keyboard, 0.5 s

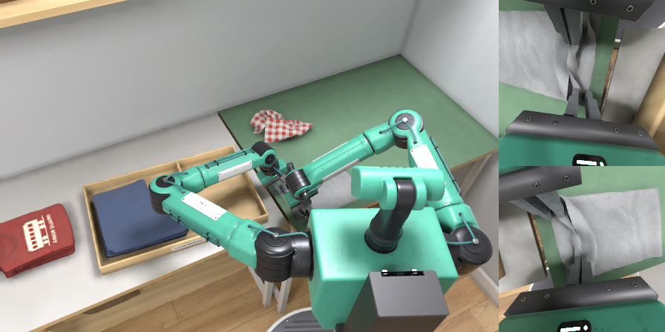R 228 1346 963, 19 94 30, 85 -31 42, 2. L 156 1361 1038, 38 92 0, -84 35 -41, 14. Base. Camera 2166, 2 76 64, 100 -3 0

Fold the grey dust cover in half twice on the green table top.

R> x2 L> a14 r18 s7
